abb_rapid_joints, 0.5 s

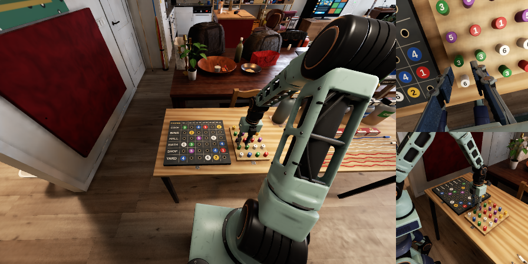R joints 18 36 13 112 -14 34 -4, 480 -62 898, -1 -1 -100, 14 -99 1, 36. Torso joints 403. Base. Camera -4 144 1535, 64 8 -77, 12 -99 0
MoveAbsJ [18.2,35.8,13.0,111.7,-14.4,34.3,-3.7], vmax, fine, tool0;
g_MoveTo 36.4;
Set_torso [403.1];
Set_base [0.0,0.0,0.0];

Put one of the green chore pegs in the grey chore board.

MoveAbsJ [17.7,39.2,13.4,110.6,-16.8,32.3,-1.1], vmax, fine, tool0;
Set_base [-0.1,0.0,0.0];
